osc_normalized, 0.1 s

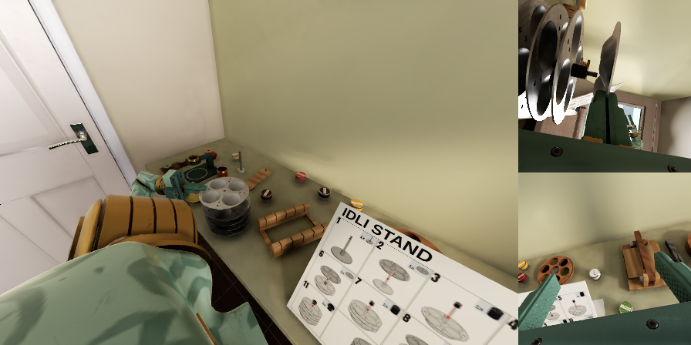R 440 -296 455, 85 18 -50, 22 -98 1, 110. L 208 562 158, 76 -65 0, 0 0 100, 1. Base. Head 59 34. Camera 135 76 536, 43 70 -56, 85 -52 0

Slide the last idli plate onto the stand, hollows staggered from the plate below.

[0.000, 0.000, 0.000, 0.000, 0.000, 0.000, -1.00, 0.004, 0.005, -0.013, 0.000, 0.000, 0.000, 1.00, 0.000, 0.000, 0.000, 0.000, 0.000]
